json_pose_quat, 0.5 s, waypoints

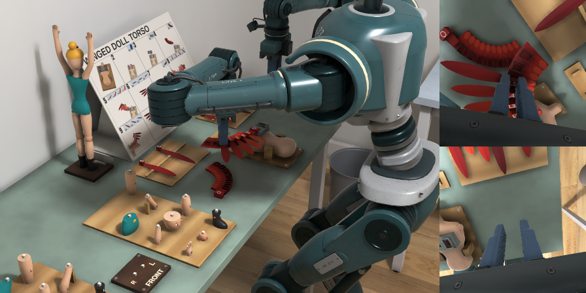R 334 -187 139, 0 0 -100, 0 -100 0, 22. L 336 119 90, 0 0 -100, 59 -80 -1, 11. Base. Camera -338 1396 909, 41 -76 -50, -88 -47 1
{"right": {"position": [0.334, -0.187, 0.139], "rotation": [0.001, 1.000, -0.001, 0.001], "gripper": 0.022}, "left": {"position": [0.336, 0.119, 0.090], "rotation": [0.003, -0.950, -0.313, 0.001], "gripper": 0.011}, "base": [0.000, 0.000, 0.000]}

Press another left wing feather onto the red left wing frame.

{"left": {"position": [0.336, 0.119, 0.093], "gripper": 0.026}}
